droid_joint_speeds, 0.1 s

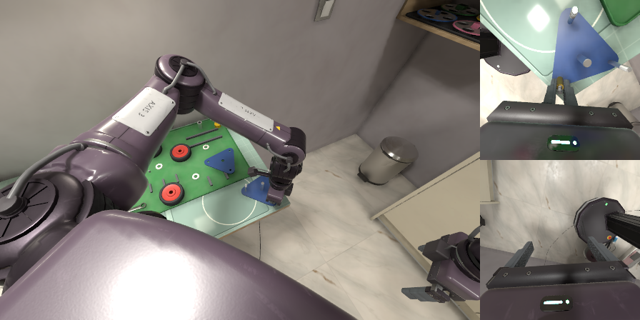R joints 128 68 -136 128 -73 4 69, 365 -291 972, 0 1 -100, -97 25 0, 110. L joints 87 22 -116 96 -63 -6 84, 429 77 833, 0 0 -100, 98 17 0, 13. Torso joints 769. Base. Head 30 54. Camera 119 35 1471, 51 30 -81, 50 -87 0

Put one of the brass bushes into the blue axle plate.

[0.00, 0.00, 0.00, 0.00, 0.00, 0.00, 0.00, 0.00, 0.00, 0.00, 0.00, 0.00, 0.00, 0.00, 0.00, 0.73, 0.000, 0.000, 0.000, 0.00, 0.00, 0.00]
